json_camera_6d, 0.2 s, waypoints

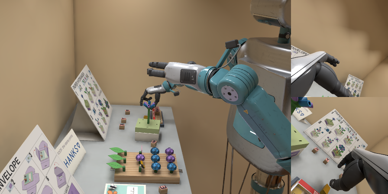R 7 46 1760, -38 86 33, -92 -36 -12, 25, tips 15 19 124, 15 75 126, 6 43 74. L 75 -81 883, -11 -20 97, 99 0 11, 96, tips 15 12 123, 21 -106 124, 4 -106 125. Base. Camera 705, 4 -94 -32
{"right": {"position": [0.007, 0.046, 1.760], "rotation": [-0.016, 0.352, -0.936, -0.925, -0.361, -0.120], "gripper": 0.025, "thumb": [0.015, 0.019, 0.124], "index": [0.015, 0.075, 0.126], "middle": [0.006, 0.043, 0.074]}, "left": {"position": [0.075, -0.081, 0.883], "rotation": [0.017, -0.979, -0.202, 0.994, -0.004, 0.106], "gripper": 0.096, "thumb": [0.015, 0.012, 0.123], "index": [0.021, -0.106, 0.124], "middle": [0.004, -0.106, 0.125]}, "base": [0.000, 0.000, 0.000]}

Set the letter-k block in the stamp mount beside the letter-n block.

{"right": {"position": [-0.028, 0.046, 1.742], "rotation": [0.019, 0.169, -0.985, -0.922, -0.379, -0.083], "gripper": 0.025, "thumb": [0.015, 0.019, 0.124], "index": [0.015, 0.075, 0.126], "middle": [0.006, 0.043, 0.074]}, "left": {"position": [0.075, -0.081, 0.883], "rotation": [0.017, -0.980, -0.199, 0.994, -0.005, 0.108], "gripper": 0.096, "thumb": [0.015, 0.012, 0.123], "index": [0.021, -0.106, 0.124], "middle": [0.004, -0.106, 0.125]}, "base": [0.000, 0.000, 0.000]}
